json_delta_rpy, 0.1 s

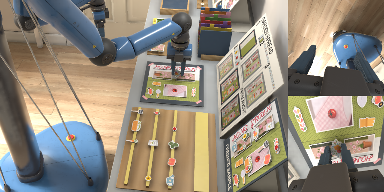R 565 -78 43, 0 -1 -100, -94 34 0, 26. L 301 290 38, 0 0 -100, 0 -100 0, 94. Base. Camera 167 -1175 953, 17 72 -67, 97 -23 0

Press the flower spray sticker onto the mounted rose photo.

{"right": {"position": {"x": 2.5, "y": 3.5, "z": -3.5}, "grip": 0.19}}
